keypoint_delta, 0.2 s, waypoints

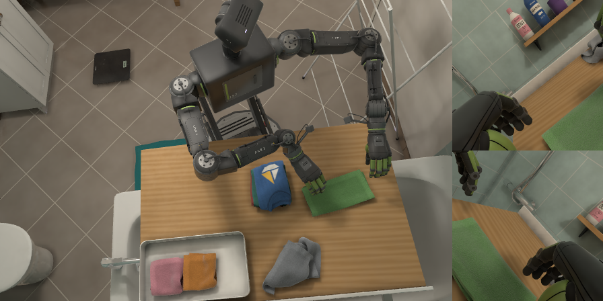R 192 1312 392, 20 94 -27, 59 -33 -74, 56, tips 15 13 125, 21 82 125, 4 86 125, -12 84 122, -28 88 109. L 403 1311 437, 0 88 -48, 1 48 88, 56, tips 15 -11 125, 21 -82 125, 4 -83 126, -12 -82 121, -27 -85 109. Base. Camera 2248, -10 92 38, 99 11 0

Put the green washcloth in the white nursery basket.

R508499494489501505511503511t500498499i500501500m500496500r500500500l500496500 L506491496498497494498499502t500500500i500500500m500500500r500500500l500500500 B500500500
